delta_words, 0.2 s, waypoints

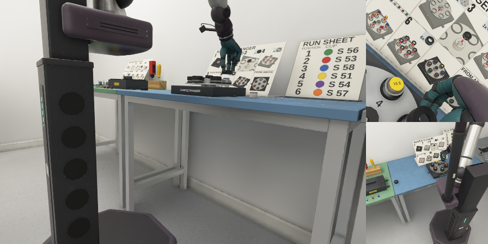R 196 -74 971, 0 100 0, 63 0 78, 38, tips 15 20 124, 24 72 125, 6 73 125, -10 43 56, -22 42 51. Base. Camera 861, 1 17 98, 100 -3 0

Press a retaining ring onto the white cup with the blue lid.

R down 15 near 1 close 15t502526493i498487497m500487496r500500500l500500500 B500500500
